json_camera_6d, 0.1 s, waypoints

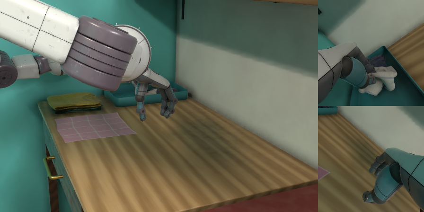R -17 24 1315, -1 95 30, 84 -15 52, 62, tips 21 17 153, 30 99 154, 6 99 154. L -84 -113 1863, 26 85 45, -88 40 -24, 0, tips 21 -45 154, 31 -63 155, 10 -64 155. Base. Camera 543, 1 -95 -30
{"right": {"position": [-0.017, 0.024, 1.315], "rotation": [-0.540, -0.258, 0.801, 0.841, -0.150, 0.519], "gripper": 0.062, "thumb": [0.021, 0.017, 0.153], "index": [0.030, 0.099, 0.154], "middle": [0.006, 0.099, 0.154]}, "left": {"position": [-0.084, -0.113, 1.863], "rotation": [0.385, 0.338, -0.859, -0.885, 0.400, -0.240], "gripper": 0.000, "thumb": [0.021, -0.045, 0.154], "index": [0.031, -0.063, 0.155], "middle": [0.010, -0.064, 0.155]}, "base": [0.000, 0.000, 0.000]}

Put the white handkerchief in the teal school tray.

{"right": {"position": [-0.017, 0.024, 1.315], "rotation": [-0.542, -0.256, 0.800, 0.840, -0.156, 0.519], "gripper": 0.062, "thumb": [0.021, 0.017, 0.153], "index": [0.030, 0.100, 0.154], "middle": [0.006, 0.099, 0.154]}, "left": {"position": [-0.128, -0.075, 1.856], "rotation": [0.387, 0.334, -0.859, -0.877, 0.420, -0.232], "gripper": 0.000, "thumb": [0.026, -0.085, 0.136], "index": [0.028, -0.038, 0.142], "middle": [0.007, -0.050, 0.148]}, "base": [0.000, 0.000, 0.000]}
